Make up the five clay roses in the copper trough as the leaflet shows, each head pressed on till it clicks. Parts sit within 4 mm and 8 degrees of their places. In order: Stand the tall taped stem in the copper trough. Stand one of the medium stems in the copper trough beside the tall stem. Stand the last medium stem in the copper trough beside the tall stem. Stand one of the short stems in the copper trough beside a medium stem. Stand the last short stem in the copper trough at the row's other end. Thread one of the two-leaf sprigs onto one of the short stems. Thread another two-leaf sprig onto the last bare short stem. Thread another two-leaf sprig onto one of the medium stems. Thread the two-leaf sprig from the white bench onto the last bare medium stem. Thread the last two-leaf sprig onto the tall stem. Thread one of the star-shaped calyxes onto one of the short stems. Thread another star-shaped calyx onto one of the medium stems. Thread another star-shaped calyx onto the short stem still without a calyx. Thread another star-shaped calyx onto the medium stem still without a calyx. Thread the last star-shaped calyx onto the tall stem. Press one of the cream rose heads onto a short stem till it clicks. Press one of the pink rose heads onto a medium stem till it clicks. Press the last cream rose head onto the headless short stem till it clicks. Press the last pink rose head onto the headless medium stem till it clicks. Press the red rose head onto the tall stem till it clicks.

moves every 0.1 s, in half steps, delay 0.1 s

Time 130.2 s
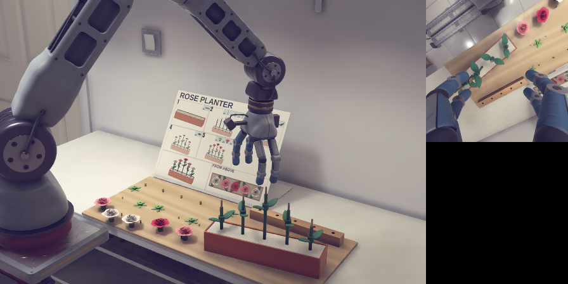C522 R526643564493600500460498592098t519443647i518557647m482557647r482443647e465519537

R435530561501528498500t500506500i500490500m500489500r500511500
R438544560501526498500t500507500i500490497m500489495r500511496
R439550558502526496500t500508500i500489493m500489491r500511492
R442560555500524496500t500508498i500490489m500490487r500510488
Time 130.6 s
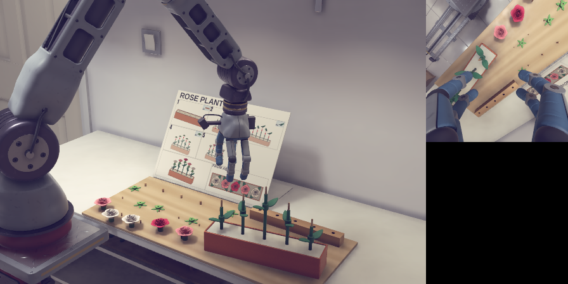C522 R513649577496600500478499598076t518451647i518544645m482542644r482458645e459518543

R446566550499522497500t500508494i500490486m500490488r500509487
R453572545501518498500t500508491i500491490m500490492r500509491
R461576537501516498500t500508489i500491495m500491497r500509496
R468582532501514498500t500509490i500497499m500497500r500503499
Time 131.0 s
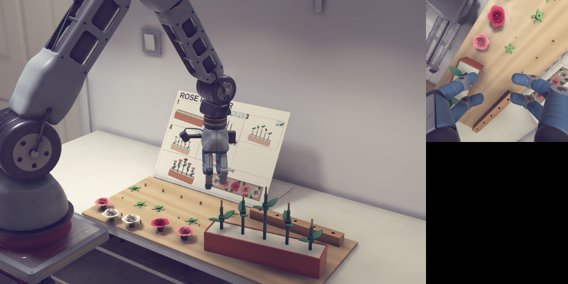C522 R504661586498600500492500600054t518461641i518531632m482530631r482469631e460522553

R469588530501512498500t500509493i500496500m500496500r500504500
R471588526501512498500t500508497i500496500r500503500
R474582523501510498500t500506499m500498500
R480566520501508498500t500496502i500496498m500495498r500504498
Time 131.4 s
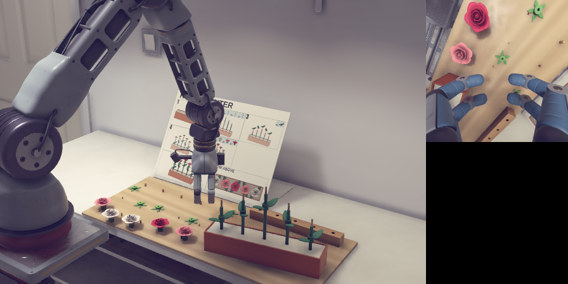C522 R497681592499600500502500600035t518473631i518525631m482524631r482475631e464531564

R484548515500506500500t500502500i500499500m500499500r500501500
R491530509500504500500m500501500
R496518505m500502501
R497508501
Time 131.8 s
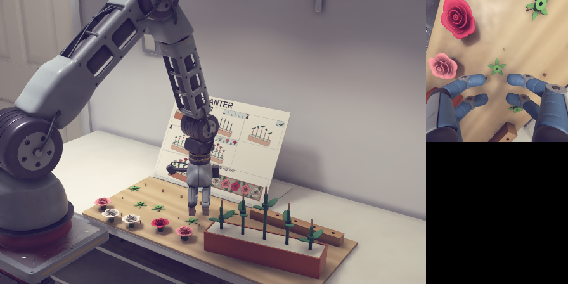C522 R494690595499600500506500600032t518476631i518523630m482523630r482477630e467539570

R499502502
hold
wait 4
R500508500
R500518500
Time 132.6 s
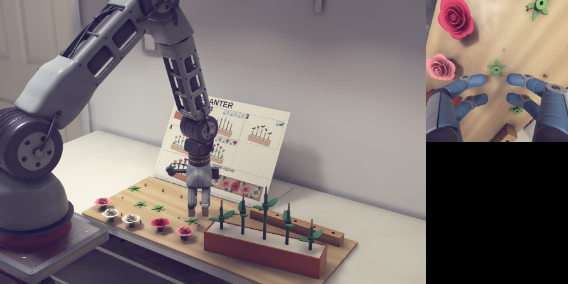C522 R494690595499600500506500600031t518476631i518523630m482523631r482477630e467540571

R500528500499502497500
R501532498
R500530500
R502526501
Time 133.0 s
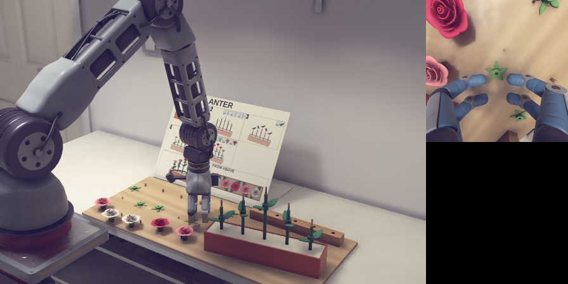C522 R494696595500600500507500600031t518476631i518523630m482523631r482477630e469543573

R500518500
R500510500t500502500i500498500m500498500r500502500
Rt500505500i500495500m500495500r500505500
hold
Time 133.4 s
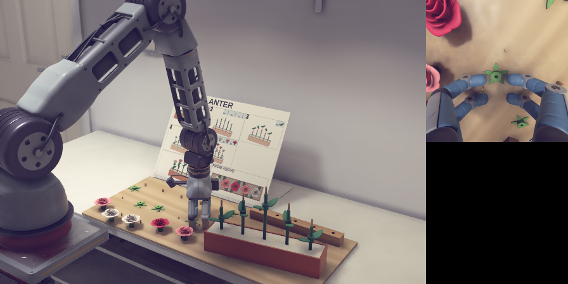C522 R494699595501600500507500600030t518477631i518523630m482523631r482477630e471546574

Rt500504500i500495500m500495500r500505500
Ri500495500m500495500r500505500
Rt500503500i500495500m500495500
R500502500t500503500r500503500
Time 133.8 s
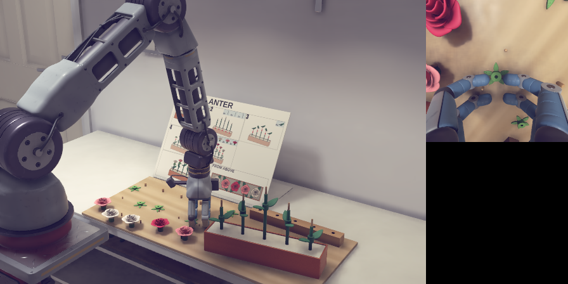C522 R494699595500600500507500600019t518482630i518517630m482517631r482484630e471546574

Rt500504500
Rt500500499i500498499m500498499r500502499
Rt500502498i500494497m500496497r500504497
Rt500504497i500491495m500493496r500507496
Ri500492496
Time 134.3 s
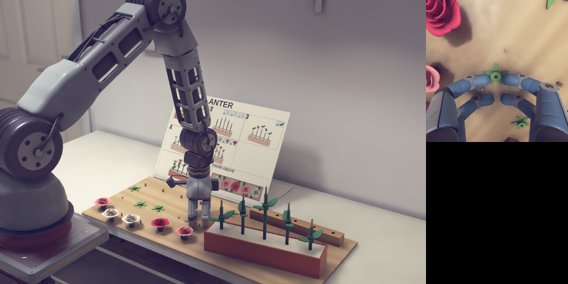C522 R494699595500600500507500600017t518482630i518515630m482512629r482488628e471546574

Rt500506498i500490497m500495499r500505499
R500500500t500507498i500490496
R500494500
R500484500t500506497i500491496m500499500r500500501
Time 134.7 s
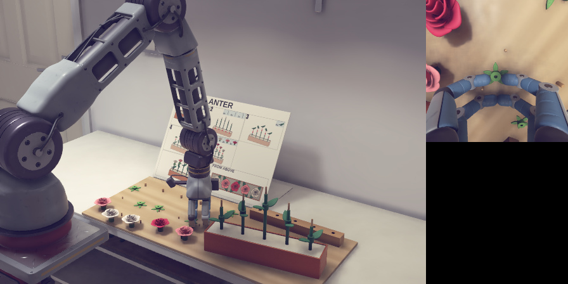C522 R494699595500600500507500600016t518483631i518515631m482507627r482493627e471546574

R501462498t500503498i500495498m500503502r500497502
R506444496t500501499i500498499m500506503r500495503
R521434483500498500500m500505502
R540432470500496500500
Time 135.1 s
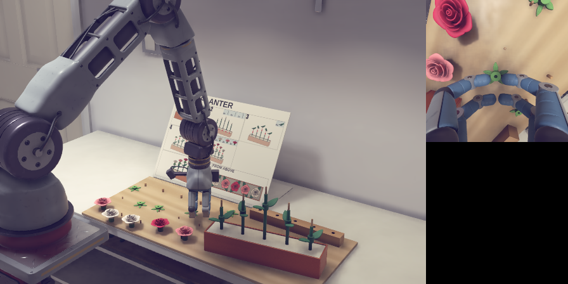C522 R495691595501600500507500600016t519483631i518515631m482510630r482490630e468541572

R557428456500494500500
R566426451500494500500
R571426446500494500500
R571426445500494500500t500502499i500497499m500499500
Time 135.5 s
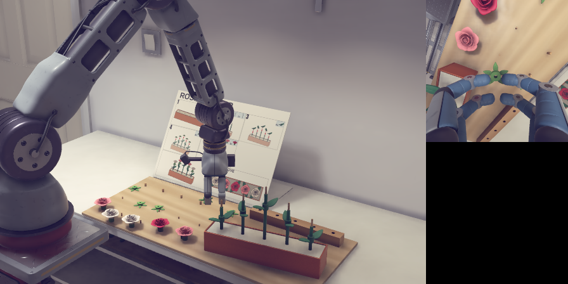C522 R504678587501600500503500600016t519482631i518515631m482512630r482488630e468531560

R575430442500494500500i500496499r500501499
R575432442498494499500t500503499m500498499
R575434442497492501500i500496498
R577434443498492499500
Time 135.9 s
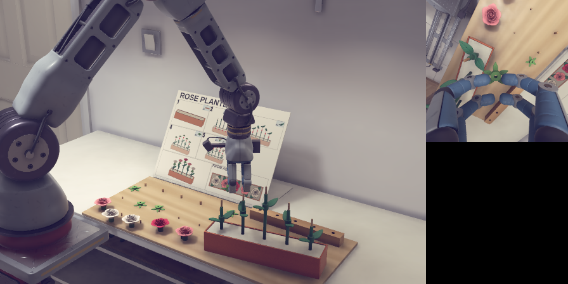C522 R519663575501600501499499600016t519482631i518515631m482511630r482489630e468525547

R580440440500494500500t500502499m500501500
R581446438500494500500i500497498
R582462436500492500500m500501501r500499501
R583482434498492499500i500497499
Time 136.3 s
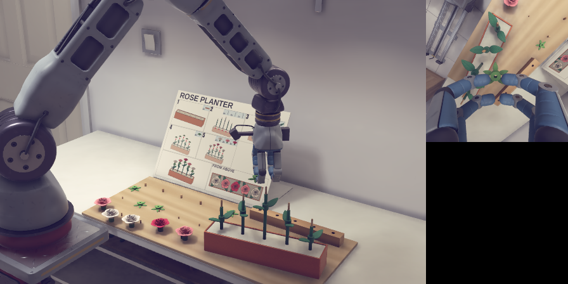C522 R538650561500600501493499600016t519482631i518515631m482511629r482489630e470523538

R585510433498492499500
R587528434500492500500
R584540435500492500500
R581544438499492497500
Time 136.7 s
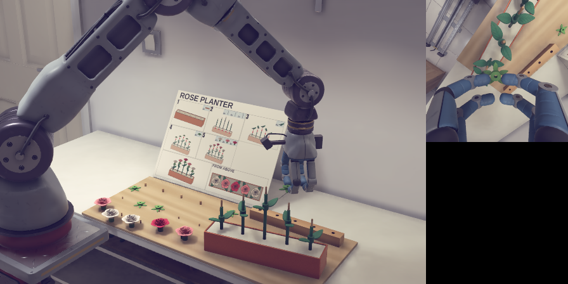C522 R553651549500600501488499599016t519483631i518515631m482512630r482488630e479530532

R567544449499494497500
R549538461501496498500
R530526476m500501500
R517516486t500501499i500498499
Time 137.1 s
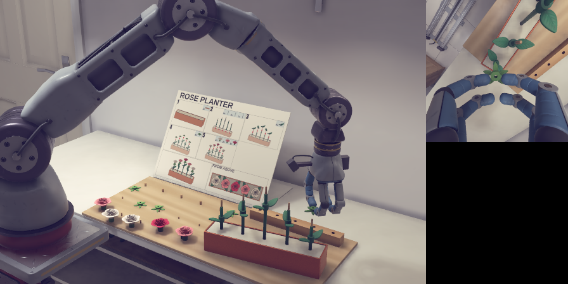C522 R566660539500600501483499599016t519483631i518515631m482512630r482488630e490541527

R507508494498498499500
hold
Rt500502499i500497498m500499499r500500499
Rt500503499i500496498m500498499r500501499
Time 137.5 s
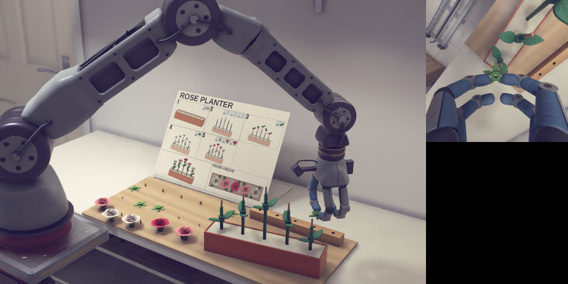C522 R569662537501600500482500598016t519482631i518515631m482512630r482488630e492543526

hold
Ri500495497m500498499r500502499
hold
Rr500501500
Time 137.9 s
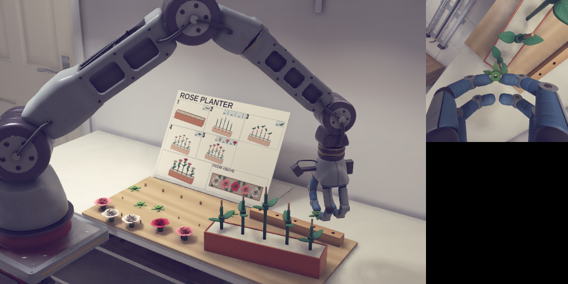C522 R569662537501600500482500598016t519482631i518515631m482510629r482489629e492543526

Ri500496498m500501500r500499500
Ri500497499m500501501r500499501
Rt500502499r500498501
R499502502m500501501
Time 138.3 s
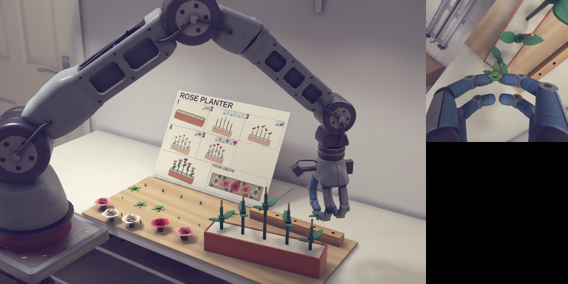C522 R569662537501600500482500598016t519482631i518515631m482511629r482489630e492543526

R496504505
R490506507i500498499
R488508508497500501500
R490508508m500501500
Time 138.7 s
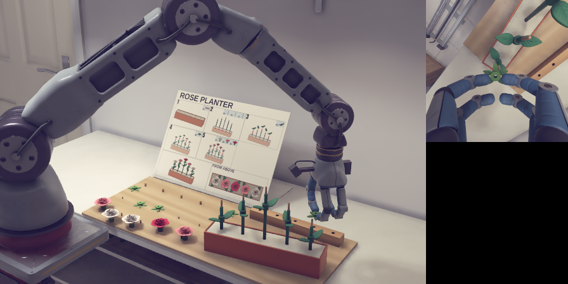C522 R567663538501600500482500598016t519482631i518515631m482511630r482488630e492543527

R492508507
R497506503
R499508502
R502508501i500497499
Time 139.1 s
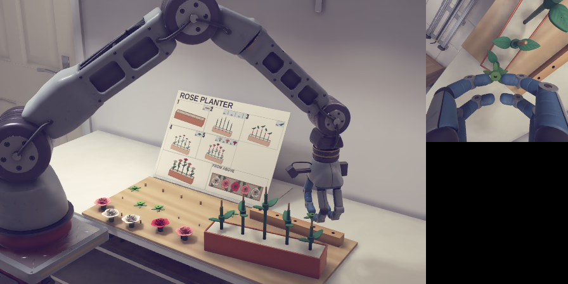C522 R566664539500600499482501598016t519482631i518515631m482512630r482488630e491543528

R502510501m500499500
R500512500
R500516500r500501500
R500516500
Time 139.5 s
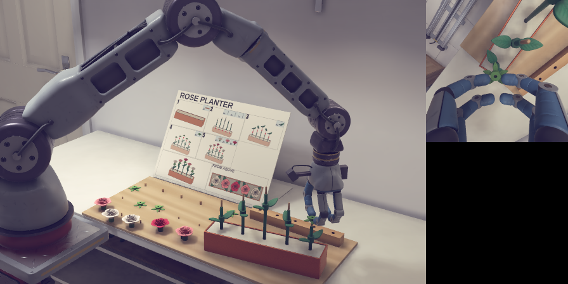C522 R566666539500600499482501598016t519482631i518515631m482512630r482488630e492544528

R500516500
R500514500r500499500
R500512500m500501500
Ri500498499
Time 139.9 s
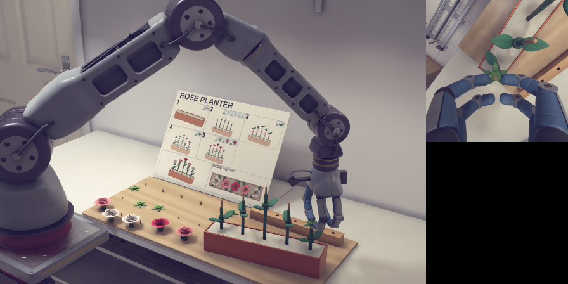C522 R566670539500600499482501598016t519482631i518515631m482511630r482488630e493546528

hold
hold
Rt500501499i500499499
Rt500499500i500499500
R500500500500502500500i500501500
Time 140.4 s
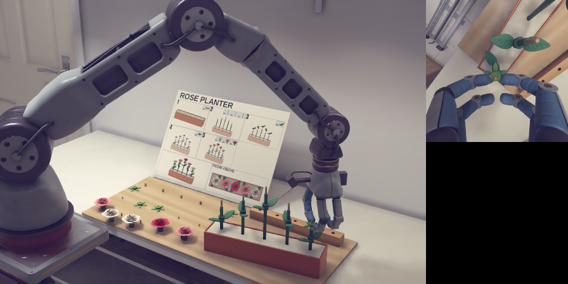C522 R566670539500600499482501598016t519482631i518515631m482512630r482488630e494546528

Rt500499500m500501500r500499500
Rt500498500i500503500m500504500r500496500
Rt500496499i500506499m500508500r500492500
Rt500495499i500507499m500509500r500491500
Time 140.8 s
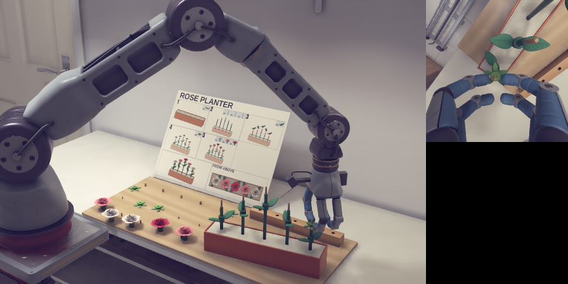C522 R566670539500600499483501599019t519481631i518516631m482513630r482487630e494546528

R500498500t500498500i500505500
R500486500
R497470501t500501500i500500501r500499500
R490452508500504500500t500499500i500501500m500502501r500498501
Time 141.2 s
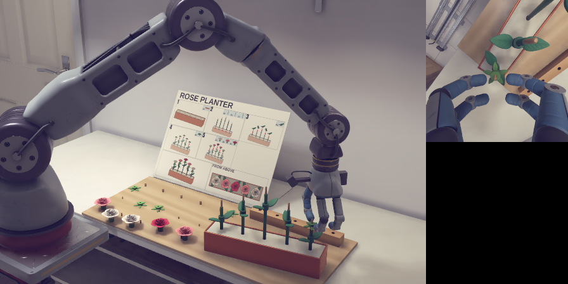C522 R566670539500600499483501599029t519477631i518522631m482522630r482478630e493546528

R478442519500508500500
R457446537499516502500r500499500
R437454552499524502500
R423458564500528500500
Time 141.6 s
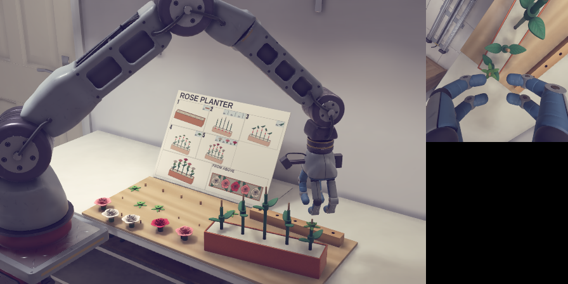C522 R562659543500600499489501599030t519476631i518523631m482523631r482477631e487538529

R420458565500530500500
R423466564502528501500
R425480563502528501500
R423500564502528501500
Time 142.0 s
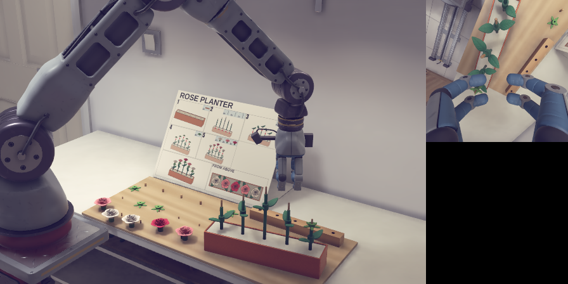C522 R546650556500600499509501600030t519476631i518523631m482524631r482477630e476527535

R419522567499530502500
R419532567499530502500
R418536568502530501500
R418534568502530501500
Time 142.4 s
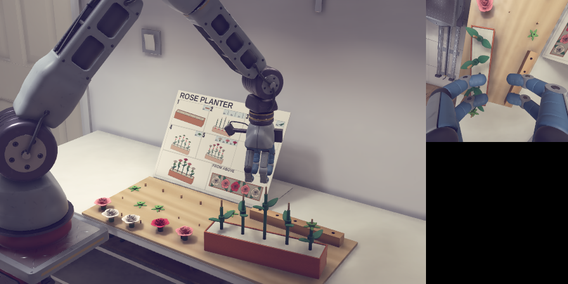C522 R530653569500600499530501595030t519476631i518523631m482524631r482477630e468524542

R417536568502530501500
R418536568500530500500
R417536566500530500500
R418536568502530501500
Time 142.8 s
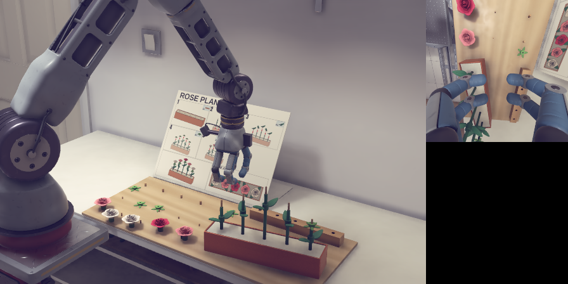C522 R513660583500600499549501587030t519476631i518523631m482524631r482477630e463523551

R417534566502532501500
R418534568502532501500
R418534568502530501500
R418536568502530501500
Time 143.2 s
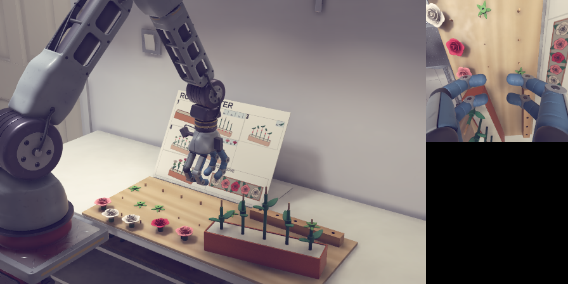C522 R496667597500600499567501574030t519476631i518523631m482524631r482477630e458525562

R417536568500530500500
R417536568500530500500
R418534568502530501500
R419534567502532501500
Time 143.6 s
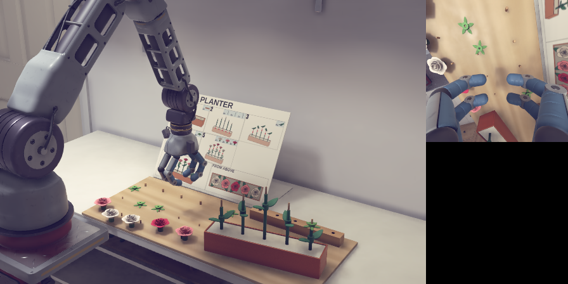C522 R480675611500600499581501558030t519476631i518523631m482524631r482477630e451529574

R419534567502532501500
R418536568500530500500
R418536568500530500500
R419534567502530501500
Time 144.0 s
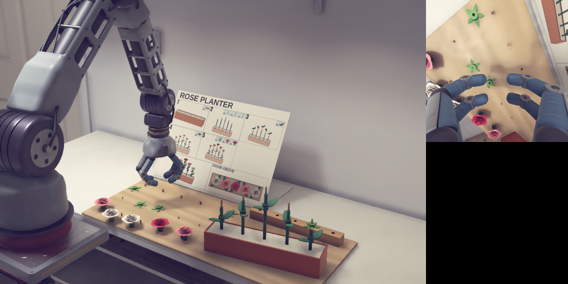C522 R463682625500600500592500539030t519476631i518523631m482524631r482477630e443535585

R424532562502528501500
R435528552502524501500
R451522541500518500500
R468514527500512500500
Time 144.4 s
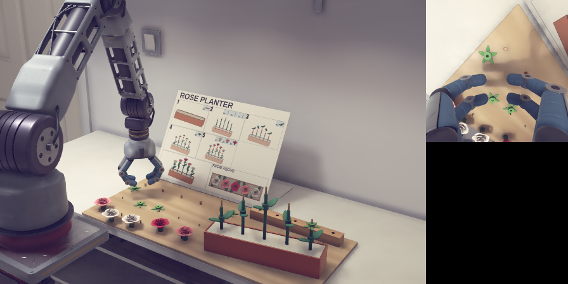C522 R448689637500600500598500520030t519476631i518523631m482524631r482477630e433542595

R482508516502506501500
R493502506502504501500
hold
hold
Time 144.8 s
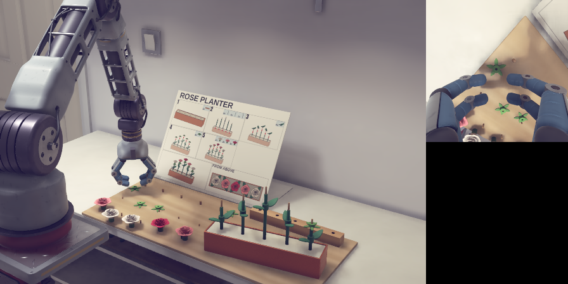C522 R443691641500600500599500514030t519476631i518523631m482524631r482477630e430544598

R500500500
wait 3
R500508500
R500518500500498500500
R501528503
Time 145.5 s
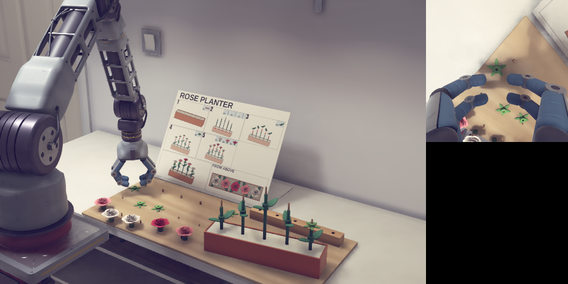C522 R443692641500600500599500513030t519476631i518523631m482524631r482477630e430545598

R501530503
R500530500
R501526498
R500518500501500498500
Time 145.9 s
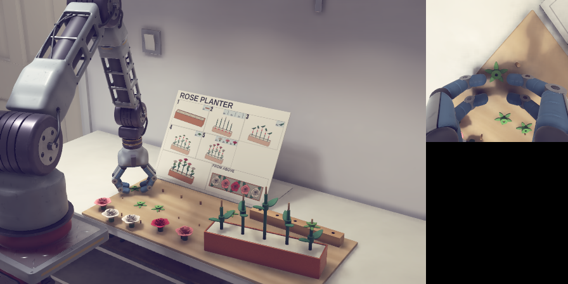C522 R443697641500600500599500514030t519476631i518523631m482524631r482477630e431549601

R500510500t500503500i500498500m500498500r500502500
Rt500506500i500495500m500495500r500505500
hold
Ri500495500m500495500r500505500
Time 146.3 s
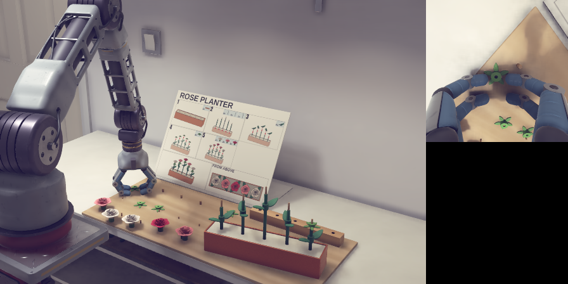C522 R443699641500600500599499514024t519480631i518520631m482521631r482480630e431551602

Rt500502500i500495500m500495500r500505500
Rt500502500m500495500r500505500
Rt500503500
Rt500501500
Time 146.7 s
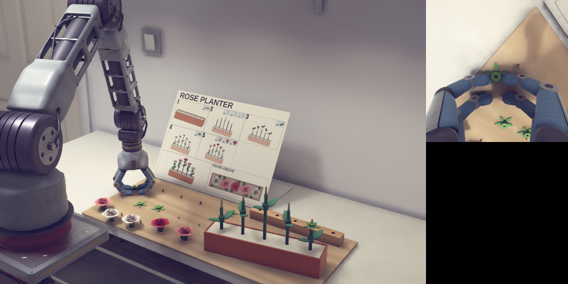C522 R443699641500600501599500514017t519482631i518515631m482516631r482484630e431551602

Rt500501499i500496498m500498499r500502499
Rt500503498i500493497m500495497r500505497
Rt500504497i500491495m500493496r500507496
R500502500r500505497
Rt500507498i500490496m500495499r500504499
R500500500m500498500
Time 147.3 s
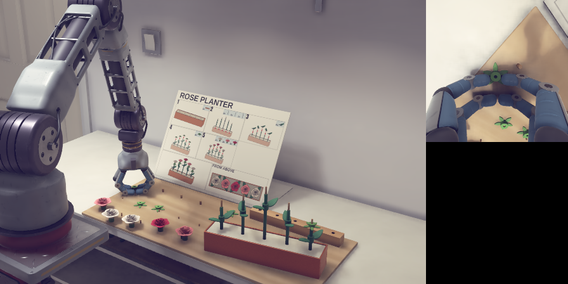C522 R443699641500600501599500514017t519482630i518515630m482508627r482492627e431551602

R500494500
R500484500t500505497i500491496m500501500r500500501
R500462500t500503498i500495498m500504502r500496502
R504446495t500501499i500498499m500506503r500494503
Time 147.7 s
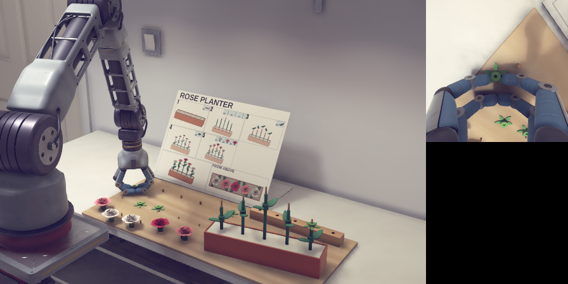C522 R443698641500600500599500514016t519483631i518515631m482507627r482493627e431550601

R517440481
R535444466498498499500
R555452446498494499500
R571460431500492500500
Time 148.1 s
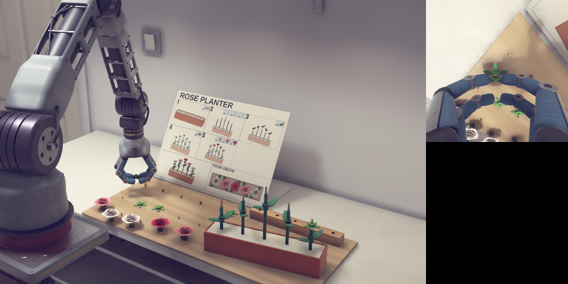C522 R445688639501600501599499514016t519482631i518515631m482513630r482488630e432540594

R579464422499492502500t500502499i500496498m500499499r500501499
R579464422500492500500t500503499i500495498m500498499r500502499
R579464422498492499500
R578462419498492499500
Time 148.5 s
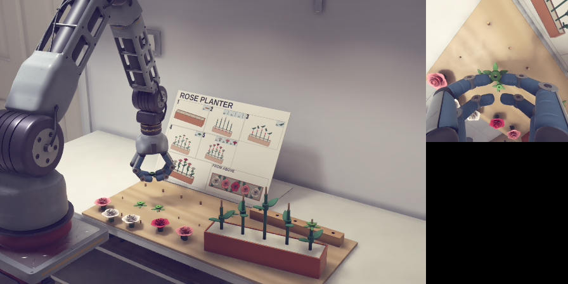C522 R460679625500600500598500520016t519482631i518515631m482513630r482488630e441532583

R579464422498494499500
R579464422500494500500
R579464422500492500500
R580462420498492499500
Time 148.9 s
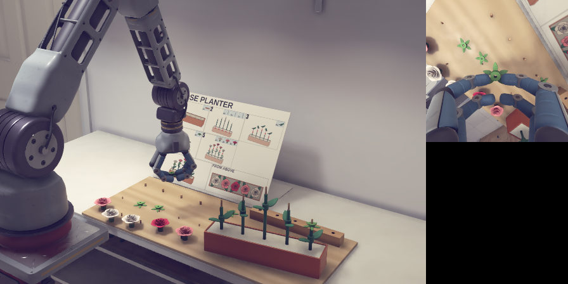C522 R478671607500600501597500525016t519482631i518514631m482511629r482489629e449525570

R579464422498492499500
R579464422498492499500
R579464422499492497500
R579464422499492497500i500496498
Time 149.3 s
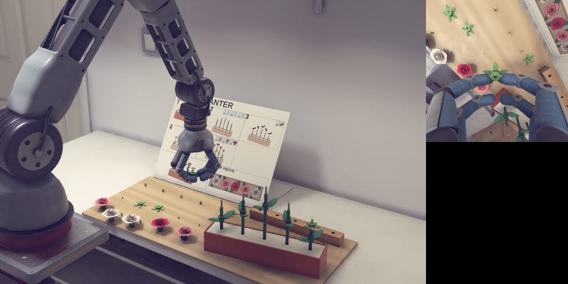C522 R494664591500600501595500531016t519482631i518514631m482511629r482489629e455521557

R579464422500492500500
R579462422500494500500
R579462422498494499500
R579464422498492499500i500497498m500501500r500499500
